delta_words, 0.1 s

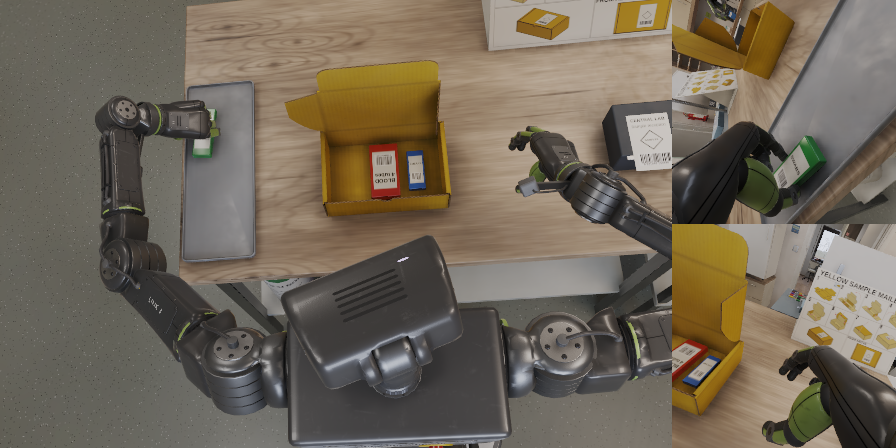R 214 1179 501, -34 93 12, 0 -12 99, 63, tips 15 8 124, 24 85 125, 6 86 126, -10 41 65, -21 39 60. L -412 1295 660, 0 92 40, -100 -1 4, 20, tips 15 -22 124, 16 -71 126, 7 -43 68, -10 -40 60, -21 -40 54. Base. Camera 2179, -9 94 32, 100 10 0

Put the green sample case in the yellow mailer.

R right 0 close 1t500501500m500500500r500500500l500500500 L up 2 close 15t502480495i502521494m500500497r500500499l500500498 B500500500
